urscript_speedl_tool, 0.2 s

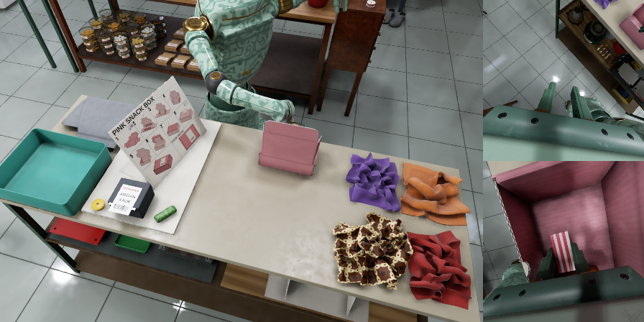R 198 1097 931, 23 97 -8, -28 -1 -96, 30. L 450 803 1512, 16 88 -45, -94 0 -34, 30. Base. Camera 1927, 0 78 62, 100 0 0

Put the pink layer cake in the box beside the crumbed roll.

speedl(in_tool([-0.008, -0.004, 0.032, 0.00, 0.00, 0.00]), a=5) # right
rq_move(187) # right
speedl(in_tool([0.000, 0.000, 0.000, 0.00, 0.00, 0.00]), a=5) # left
rq_move(185) # left
set_base([0.000, 0.000, 0.00])
